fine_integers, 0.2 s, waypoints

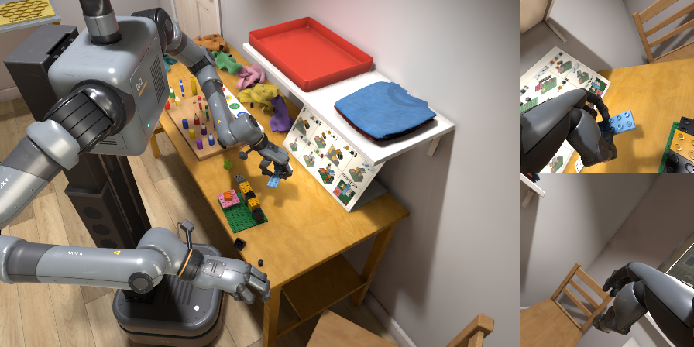R 419 -412 298, 47 -6 -88, 87 -15 47, 44, tips 17 16 124, 26 77 125, 6 77 125, -13 40 67. L 451 107 112, 1 0 -100, -100 2 -1, 10, tips 17 -27 108, 26 -64 109, 6 -44 68, -13 -41 60. Base. Camera 465 -776 1045, -5 69 -72, 100 8 1
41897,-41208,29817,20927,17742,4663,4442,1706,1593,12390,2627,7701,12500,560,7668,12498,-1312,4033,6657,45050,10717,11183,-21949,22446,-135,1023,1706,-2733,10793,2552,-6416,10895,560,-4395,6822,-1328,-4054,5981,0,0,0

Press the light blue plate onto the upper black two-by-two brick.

41896,-41236,29796,20930,17737,4662,4480,1716,1600,12392,2661,7701,12499,560,7671,12494,-1324,4061,6604,43522,9679,11574,-20168,24156,-48,0,1803,-3091,10686,2548,-6192,10765,560,-4396,6812,-1322,-4057,5972,1,0,-1
